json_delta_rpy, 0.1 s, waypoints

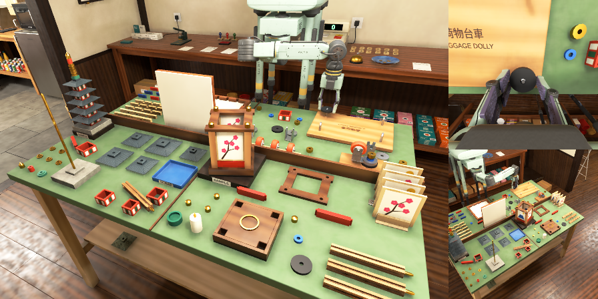R 523 334 68, 0 0 -100, 0 -100 0, 50. Base. Camera 1750 449 642, -73 -39 -56, -44 90 -5

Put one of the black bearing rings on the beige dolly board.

{"arm": {"position": {"x": -0.1, "y": 0.1, "z": -12.2}, "rotation": {"roll": 0.0, "pitch": -0.1, "yaw": 0.1}, "grip": 0.35}}
